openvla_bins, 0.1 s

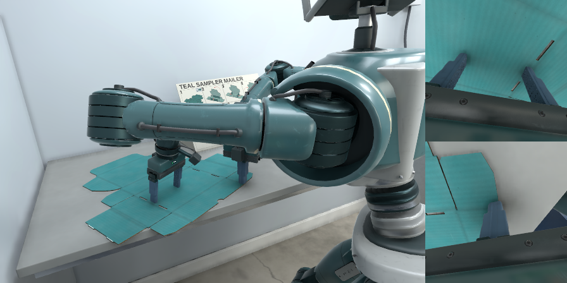R 93 115 881, 3 94 34, 85 16 -51, 0. L -138 144 845, -10 90 43, -54 31 -78, 90. Base. Camera 421, -7 -94 -33

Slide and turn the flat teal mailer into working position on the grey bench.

126 129 119 128 134 130 0 121 126 132 129 134 130 209 128 128 128
